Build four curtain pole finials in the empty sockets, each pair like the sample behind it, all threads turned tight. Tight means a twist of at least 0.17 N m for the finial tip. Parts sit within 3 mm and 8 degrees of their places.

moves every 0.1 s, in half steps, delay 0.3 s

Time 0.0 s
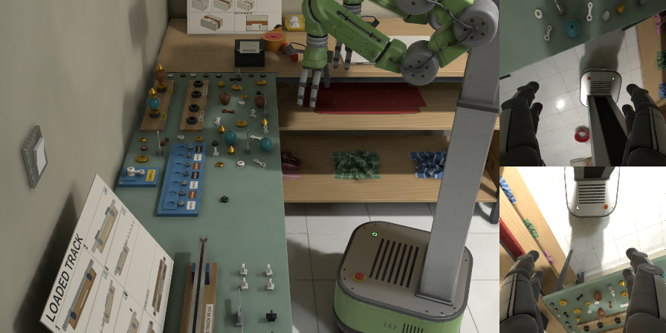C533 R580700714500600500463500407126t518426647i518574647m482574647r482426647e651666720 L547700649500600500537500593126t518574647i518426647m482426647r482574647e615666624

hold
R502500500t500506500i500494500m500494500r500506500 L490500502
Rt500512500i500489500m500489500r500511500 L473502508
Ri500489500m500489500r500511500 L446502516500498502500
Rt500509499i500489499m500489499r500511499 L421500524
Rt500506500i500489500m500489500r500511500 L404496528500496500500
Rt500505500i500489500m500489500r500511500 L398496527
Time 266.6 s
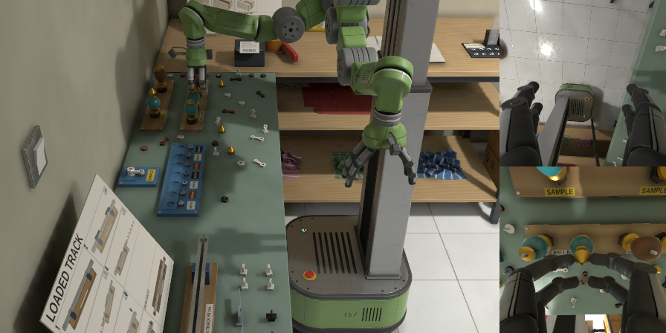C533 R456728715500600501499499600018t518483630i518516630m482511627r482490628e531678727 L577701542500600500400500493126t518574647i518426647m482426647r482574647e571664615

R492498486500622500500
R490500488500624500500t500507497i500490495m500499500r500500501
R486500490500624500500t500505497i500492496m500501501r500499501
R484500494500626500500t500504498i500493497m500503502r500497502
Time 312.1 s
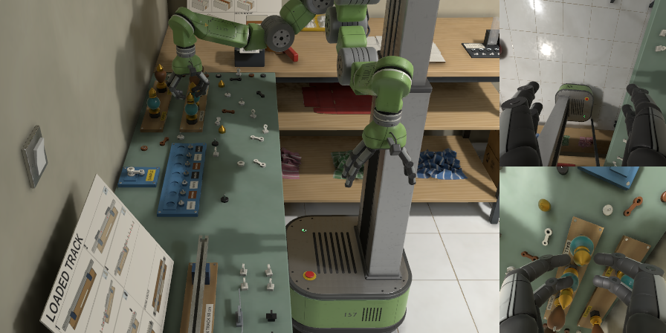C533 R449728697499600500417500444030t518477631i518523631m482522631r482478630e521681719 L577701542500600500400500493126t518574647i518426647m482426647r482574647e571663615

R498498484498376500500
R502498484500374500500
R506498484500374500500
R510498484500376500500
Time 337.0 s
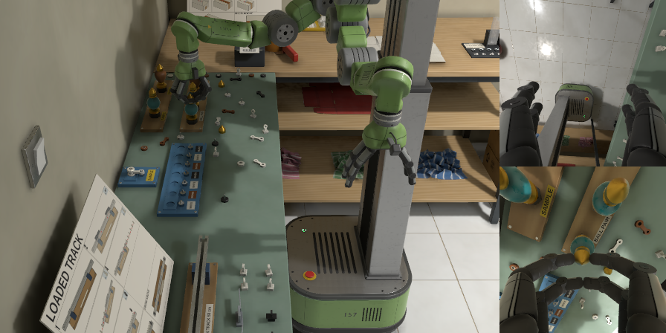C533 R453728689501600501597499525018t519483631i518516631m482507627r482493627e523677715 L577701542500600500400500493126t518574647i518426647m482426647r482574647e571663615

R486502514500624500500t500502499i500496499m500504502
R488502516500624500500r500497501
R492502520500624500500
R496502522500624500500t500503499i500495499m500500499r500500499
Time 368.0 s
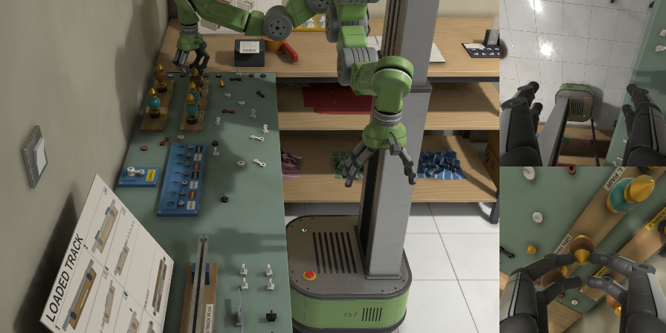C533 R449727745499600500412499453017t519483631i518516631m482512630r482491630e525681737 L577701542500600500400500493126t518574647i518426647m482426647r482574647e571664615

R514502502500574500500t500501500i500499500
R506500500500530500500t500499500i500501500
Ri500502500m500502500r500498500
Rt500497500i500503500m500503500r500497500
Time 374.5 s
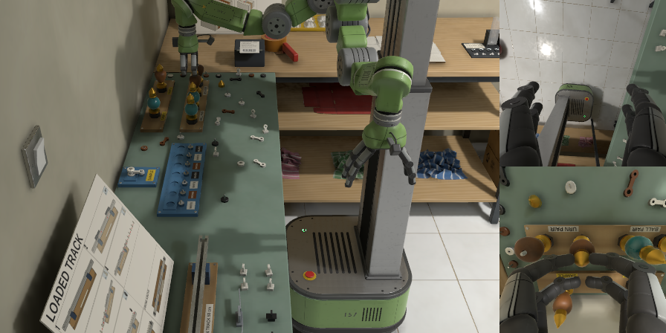C533 R447728741500600499481499402017t518482630i518516631m482511629r482489629e523679736 L577701542500600500400500493126t518574647i518426647m482426647r482574647e571664615

R518500514500624500500i500492496
R518502510500626500500
R520502506500626500500t500504498i500493497
R520500504500618500500t500503499i500495498m500501501r500499500
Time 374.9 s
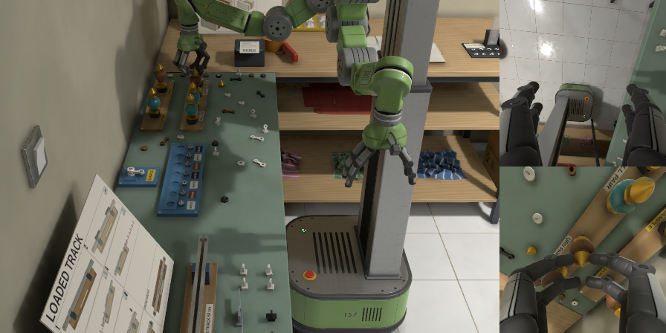C533 R449728744500600500412499453017t518483631i518516631m482509628r482490629e525682737 L577701542500600500400500493126t518574647i518426647m482426647r482574647e571664614

R514500502500576500500t500501499i500498499m500501500r500499500
Rt500499500i500501500
Rt500498500m500501500r500499500
R502500502500500500500t500498500i500502500m500502500r500498500
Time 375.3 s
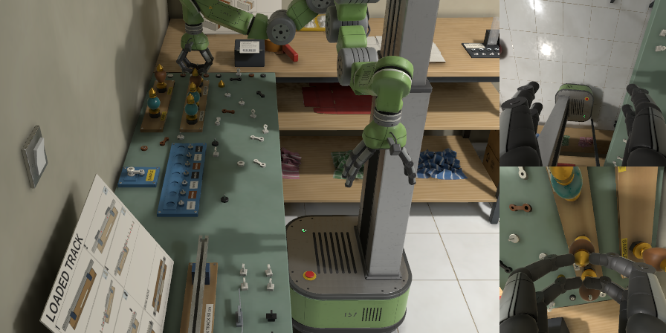C533 R453728745499600500404499528017t518483631i518516631m482509628r482490628e527684737 L577701542500600500400500493126t518574647i518426647m482426647r482574647e571664615

Rt500497500i500503500m500503500r500497500
Rt500495500i500506500m500508501r500492501
Rt500496500i500506500m500510502r500490502
Rt500498500i500504500m500509502r500491502
Ri500501500
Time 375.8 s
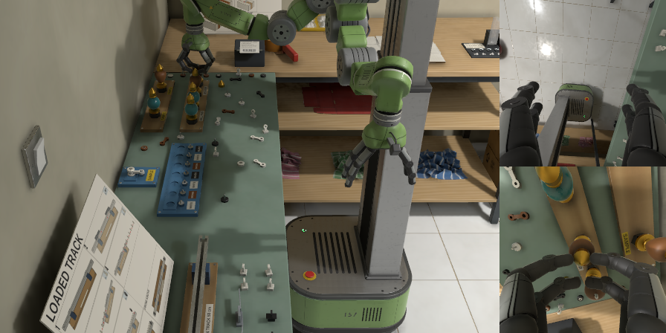C533 R453728745499600500405499530023t518480630i518518631m482512628r482488628e527684737 L577701542500600500400500493126t518574647i518426647m482426647r482574647e571664615

Rm500503501
Rt500501500m500502501r500498500
R500500502500492500500
R494500502500450500500
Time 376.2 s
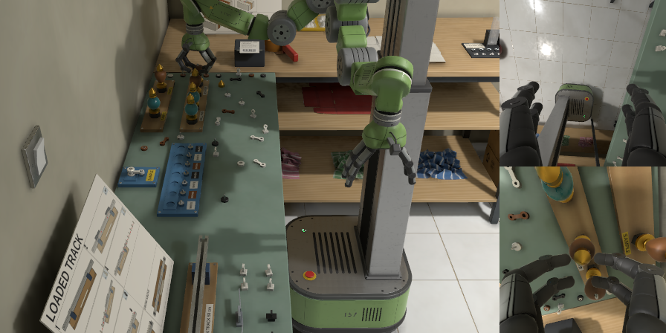C533 R453728745499600500405499530030t518477630i518523631m482521630r482479630e527684737 L577701542500600500400500493126t518574647i518426647m482426647r482574647e571664615

R488500502500404500500
R484498500500380500500
R484498496500376500500
R484498492500376502500
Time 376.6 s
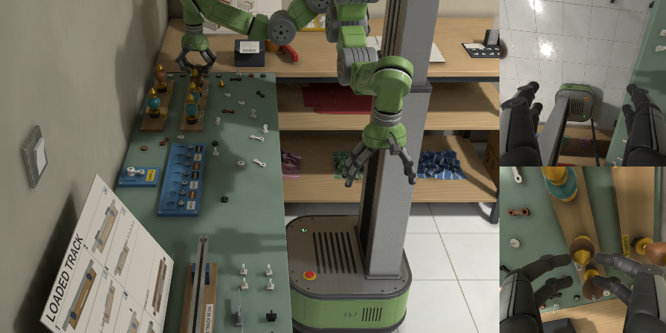C533 R452728745500600500400500507029t518478630i518523631m482522631r482477630e526683737 L577700542500600500400500493126t518574647i518426647m482426647r482574647e571664615

R488498488500376502500
R492498486500376500500
R496498482500376500500
R500500482500376500500
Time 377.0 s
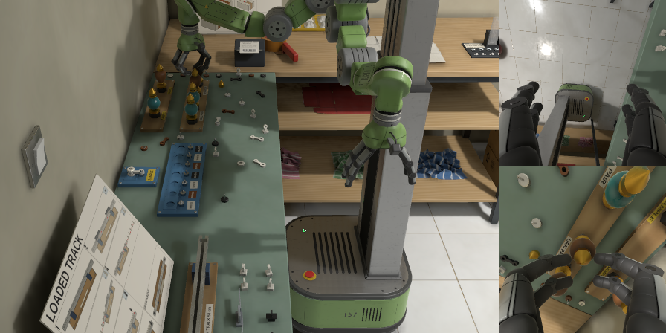C533 R448728744499600500432499427029t518478630i518523631m482522631r482477630e523680737 L577701542500600500400500493126t518574647i518426647m482426647r482574647e571664615

R504500482500376500500
R508498484500374500500
R510498484500374500500
R516500488500376500500
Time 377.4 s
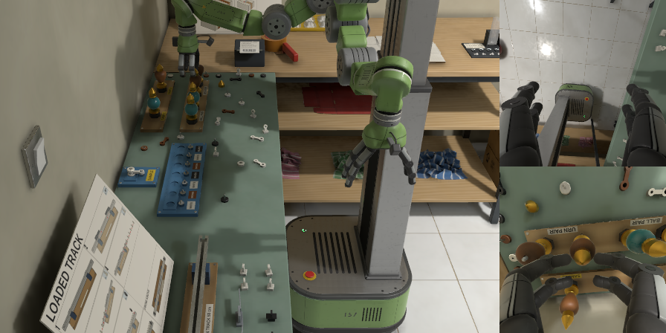C533 R447728740500600500515500401029t518478630i518523631m482522631r482477630e523678736 L577701542500600500400500493126t518574647i518426647m482426647r482574647e571664615

R518498490498376500500
R520498494498376500500
R520500498500376500500
R520500504500376500500
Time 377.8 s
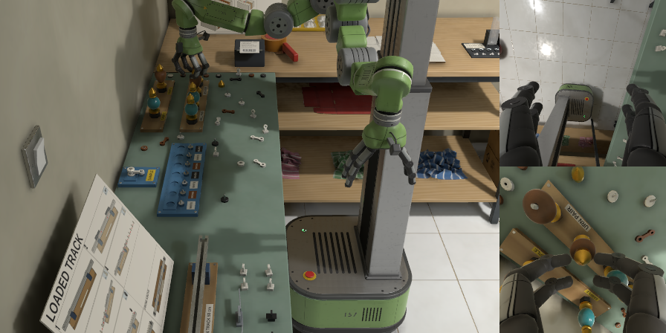C533 R449728737501600500587499450029t518478630i518523631m482522631r482477630e526677734 L577701542500600500400500493126t518574647i518426647m482426647r482574647e571664615

R518500508500376500500
R518500512500376500500
R516500514500374500500
R512498516500374500500
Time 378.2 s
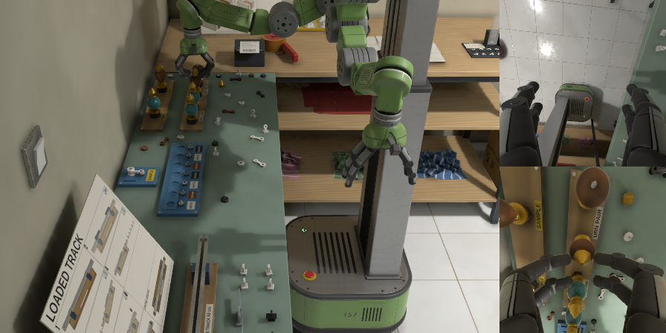C533 R453728737501600500593499537029t518478630i518523631m482522631r482477630e529675734 L577701542500600500400500493126t518574647i518426647m482426647r482574647e571664615

R508498518500384500500
R506498512500426500500
R504500506
R502500502500496500500
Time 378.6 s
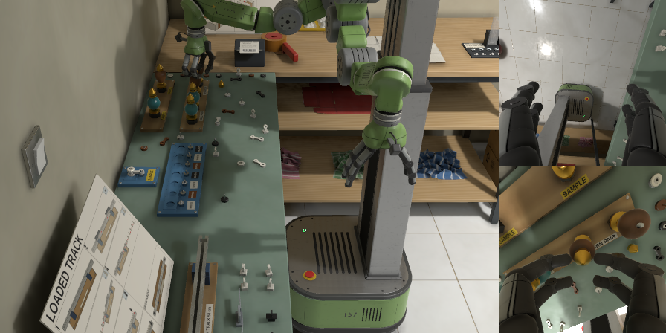C533 R456728739500600501529499596029t518478630i518523631m482522631r482477630e532673735 L577701542500600500400500493126t518574647i518426647m482426647r482574647e571664615

hold
Rt500503500i500497500m500497500r500502500
Rt500505500i500495500m500495500r500505500
Ri500495500m500495500
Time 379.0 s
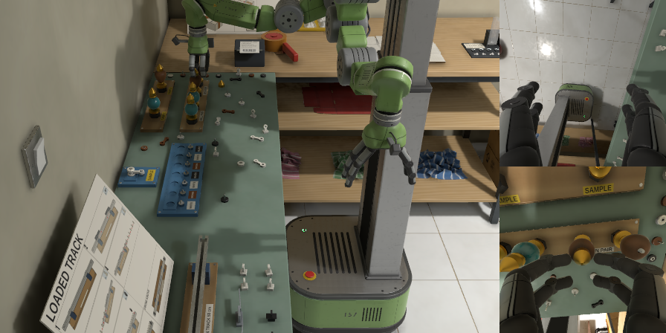C533 R456728740500600501507499600029t518478630i518523631m482522631r482477630e532673735 L577701542500600500400500493126t518574647i518426647m482426647r482574647e571664615

Rt500503500i500495500m500495500r500505500
Rt500499500i500495500m500495500r500505500
Ri500498498m500498499r500501499
Rt500502498i500495497m500496497r500504498
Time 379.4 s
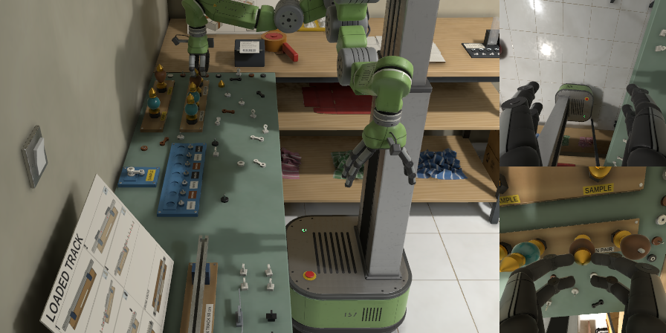C533 R456728740500600501508499600020t518482631i518518631m482517631r482482630e532673735 L577701542500600500400500493126t518574647i518426647m482426647r482574647e571664615

hold
R502498500500508500500t500504498i500495498m500496498r500504498
R500498492500548500500i500495499r500503499
R498500486500594500500t500504499
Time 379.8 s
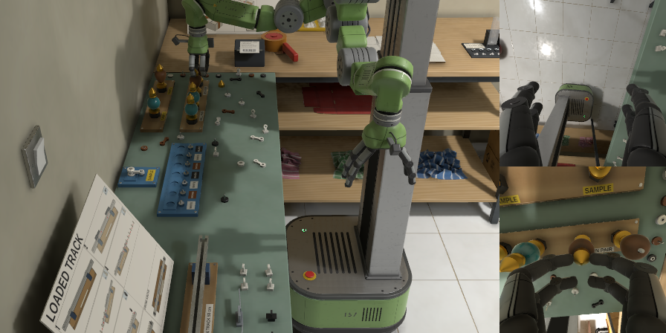C533 R456728740500600501508499600019t518481630i518516630m482513628r482486629e532673735 L577701542500600500400500493126t518574647i518426647m482426647r482574647e571664615

R494500484500620500500t500505499i500493498m500497500r500503500
R490500486500626500500t500506498i500492497m500496499r500503499
R486500488500626500500i500490496m500496499r500504499
R484502492500624500500t500507497i500488495m500496498r500504498
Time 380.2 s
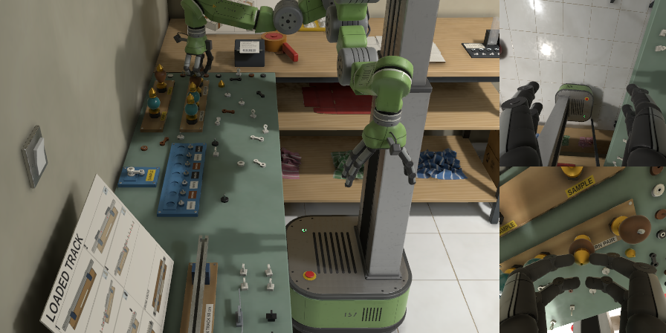C533 R455728738501600501559499581018t518483630i518516631m482510628r482489628e531674734 L577700542500600500400500493126t518574647i518426647m482426647r482574647e571664615

R484502496500624500500m500497499r500504499
R482500502500624502500i500489496m500499500r500501500
R482502506500624502500t501505498i500491496m500501501r500499501
R484502510500624500500t501504498i500492497m500502501r500498501
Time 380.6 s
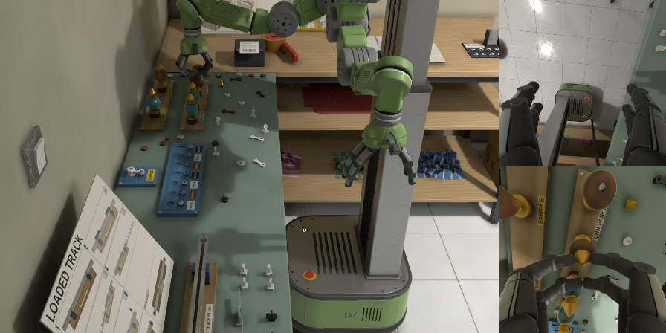C533 R452728736501600500600499504018t518483630i518516631m482506627r482493627e527676734 L577701542500600500400500493126t518574647i518426647m482426647r482574647e571664615

R488502514498626500500t500503499i500493498m500503502r500497502
R490502518498626500500i500494498m500503502r500496502
R494502520500624500500t500502499i500495498m500503502
R498502522500624500500i500496498m500503501r500497501
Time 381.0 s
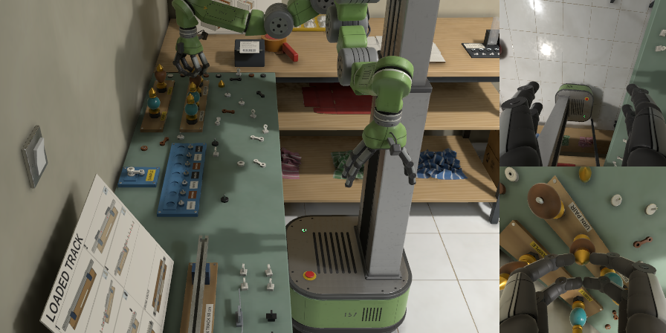C533 R448728737501600500565499424017t519483631i518516631m482508628r482491628e523678735 L577701542500600500400500493126t518574647i518426647m482426647r482574647e571664615

R502502522500626502500
R508500522500626500500m500501500r500499500
R512500522500626500500t500504499i500494498m500498499r500502499
R514500518500626500500t500505498i500492497m500496498r500504498
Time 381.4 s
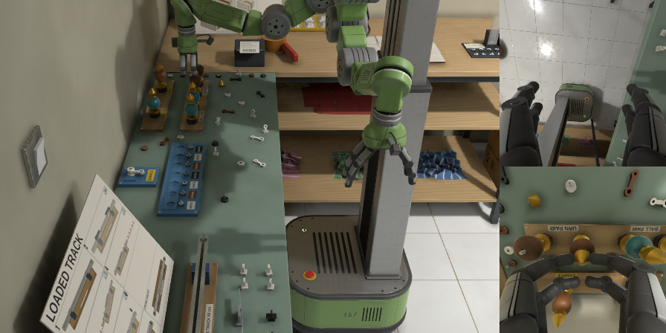C533 R447728741500600499481499402018t519483630i518516631m482511630r482488630e522679736 L577701542500600500400500493126t518574647i518426647m482426647r482574647e571664615

R518500514500624500500
R520502510500624500500i500492496
R522502506500624500500
R522500502500616500500t500503498i500494497m500501500r500499500
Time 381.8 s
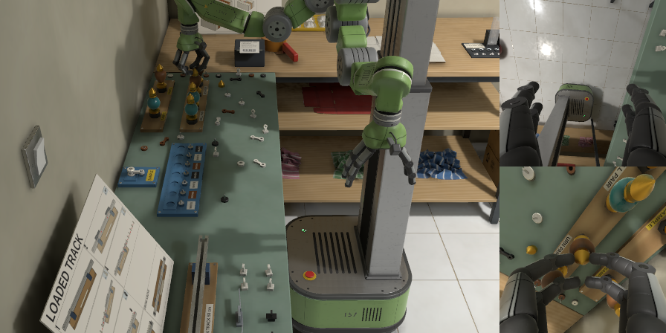C533 R449728745499600499411499454017t519483631i518516631m482509628r482490628e524682737 L577701542500600500400500493126t518574647i518426647m482426647r482574647e571664614

R514500500500574500500t500501499i500498499m500501500r500499500
R506502500500530500500t500499500i500501500
R502500502t500498500m500501500r500499500
R502500502i500503500m500502500r500498500
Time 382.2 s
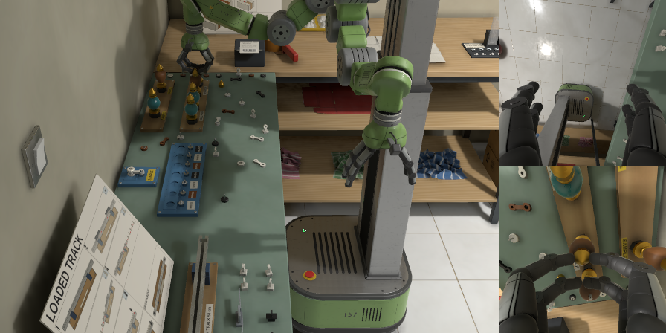C533 R453728745499600500403499525017t519483631i518516631m482508628r482491628e527685737 L577701542500600500400500493126t518574647i518426647m482426647r482574647e571664615

Rt500497500i500503500m500503500r500497500
Rt500495500i500506500m500508501r500492501
Rt500496500i500506500m500511502r500490502
Rt500498500i500503500m500510502r500491502
hold
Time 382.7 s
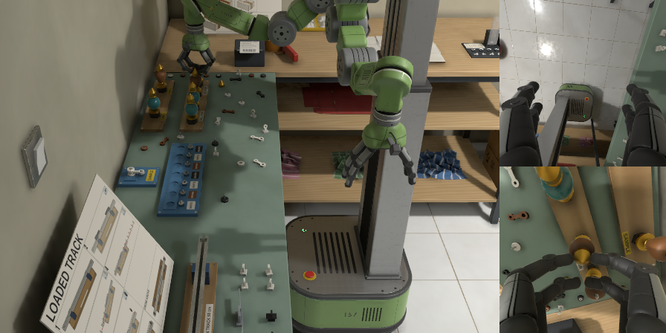C533 R453728745499600500405499530023t519480631i518519631m482511628r482488628e528685737 L577701542500600500400500493126t518574647i518426647m482426647r482574647e571664615

Rr500497501
Rm500502501
R500498502500492500500
R494498502500450500500
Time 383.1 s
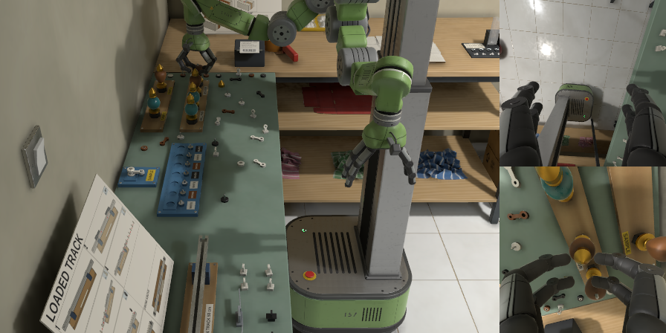C533 R453728745499600500405499530030t519477631i518523631m482521630r482479630e528685737 L577701542500600500400500493126t518574647i518426647m482426647r482574647e571664615

R486500500500404500500
R484500498500380500500
R484498494500376500500
R486498492500376500500
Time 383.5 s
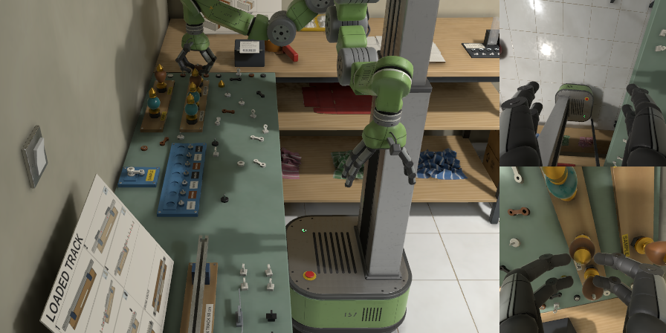C533 R452728745499600500400499507030t519477631i518523631m482522631r482478630e526684737 L577700542500600500400500493126t518574647i518426647m482426647r482574647e571664615

R488498488500376500500
R492500484500376500500
R496500484500376502500
R500498482500376502500
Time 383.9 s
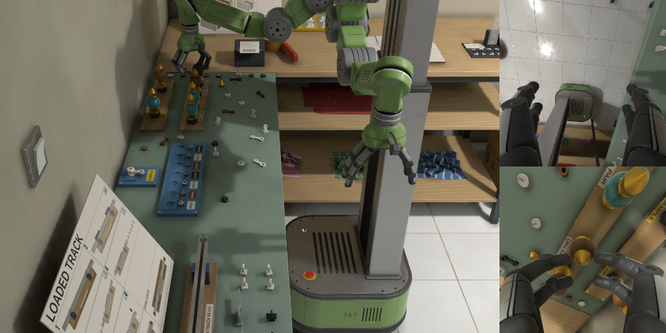C533 R448728744500600499432499427030t519477631i518523631m482522631r482478630e523681737 L577701542500600500400500493126t518574647i518426647m482426647r482574647e571664615

R504498482500376500500
R506498484500374500500
R512500486500374500500
R514500488500376500500
